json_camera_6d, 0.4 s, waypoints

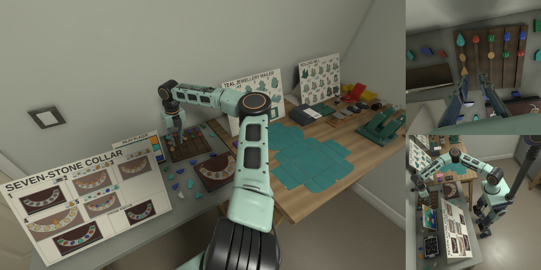R -132 29 884, 0 74 68, 84 -37 40, 27. Base. Head -29 43. Camera 1557, 0 -73 -68
{"arm": {"position": [-0.132, 0.029, 0.884], "rotation": [-0.549, -0.564, 0.616, 0.835, -0.375, 0.402], "gripper": 0.027}, "base": [0.000, 0.000, 0.000], "head": [-0.501, 0.752]}

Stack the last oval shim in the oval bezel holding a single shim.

{"arm": {"position": [-0.177, 0.017, 0.920], "rotation": [-0.561, -0.565, 0.604, 0.828, -0.386, 0.407], "gripper": 0.027}, "base": [0.000, 0.000, 0.000], "head": [-0.501, 0.752]}
